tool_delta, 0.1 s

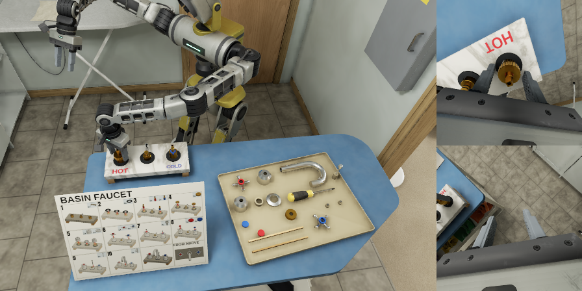R -556 744 1004, -20 88 -43, -90 0 43, 52. L -333 942 736, 0 100 1, -87 0 48, 53. Base. Camera 1040, 4 76 64, 100 -5 0

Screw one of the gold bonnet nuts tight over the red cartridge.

R500500500 L500500500500501447500 B500500500
